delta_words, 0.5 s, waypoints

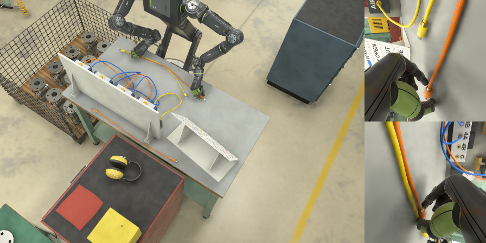R -294 1738 1486, -70 67 24, -33 -1 -94, 7, tips 14 31 124, 15 63 126, 6 43 74, -10 40 66, -22 39 60. L 182 1738 1142, 52 67 -53, 71 0 70, 15, tips 14 -26 124, 15 -67 125, 6 -43 74, -10 -40 66, -21 -39 59. Base. Camera 2550, 3 88 48, 100 -3 0

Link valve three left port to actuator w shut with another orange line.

R left 1 down 2 tipaway 0 close 7t501508500i501494499m500500501r500500499l500499500 L down 1 tipaway 0 close 14t502488498i502513498m500500495r500500494l501499496 B500500500
